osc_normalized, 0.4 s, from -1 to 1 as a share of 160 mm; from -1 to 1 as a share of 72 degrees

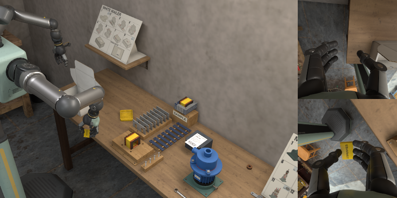R 275 -389 931, -12 31 -94, 75 -59 -29, 27, tips 0 -24 145, 23 22 146, 0 22 146, -23 22 146. L 590 296 990, 7 -4 -100, -6 -100 3, 50, tips 0 35 145, 23 -32 146, 0 -33 147, -23 -33 147. Base. Camera -506 -1590 2160, 60 55 -58, 69 -73 2

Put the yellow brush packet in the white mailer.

[0.436, 0.532, 0.028, 0.013, -0.071, 0.187, 0.80, 0.000, 0.000, 0.000, 0.000, 0.000, 0.000, 0.000, 0.000, 0.000, 0.000, 0.000, 0.000, 0.000, 0.000, 0.000, 0.000, 0.000, 0.000, 0.20, 0.000, 0.000, 0.000, 0.000, 0.000, 0.000, 0.000, 0.000, 0.000, 0.000, 0.000, 0.000, 0.000, 0.000, 0.000]
